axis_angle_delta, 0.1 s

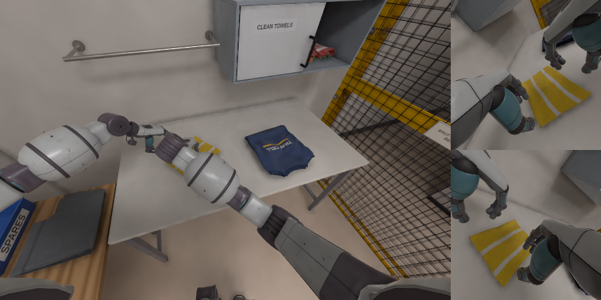R 611 172 151, 5 -1 -100, 98 -21 5, 49, tips 21 23 153, 30 93 154, 5 93 154. L 686 328 153, 4 -3 -100, -77 64 -5, 50, tips 22 -23 153, 30 -93 154, 6 -94 154. Base. Head 0 48. Camera 119 1 759, 67 0 -74, 0 -100 0

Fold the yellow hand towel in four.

right position: 0.0 0.0 0.0; rotation: -0.71 -0.69 -0.14 0.1; gripper: 5.0; thumb: 0.0 0.0 0.0; index: 0.0 0.0 0.0; middle: 0.0 0.0 0.0
left position: 0.0 0.0 0.1; rotation: -0.32 -0.94 0.09 0.1; gripper: 5.0; thumb: 0.0 0.0 0.0; index: 0.0 0.0 0.0
base: 0.5 2.5 -2.8
head: 0.0 -0.1
